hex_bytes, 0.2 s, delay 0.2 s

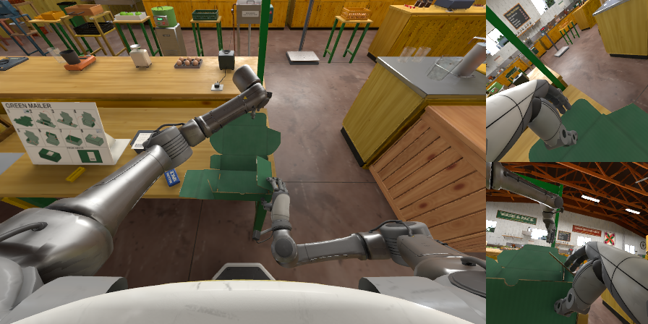R 94 588 317, -29 59 76, 38 -66 65, 70, tips 12 9 134, 26 95 135, 6 94 135, -11 89 131. L 58 465 672, 1 100 4, -28 4 -96, 45, tips 14 -21 134, 25 -82 135, 6 -81 136, -11 -82 131. Base. Head 0 52. Camera 1463, 0 78 62, 100 0 0

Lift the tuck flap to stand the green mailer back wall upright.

8008008008008008007968017EE8018008008008008008008008008007FB7CE82B80080080092E800800800800800800800800800800800800800800800800800
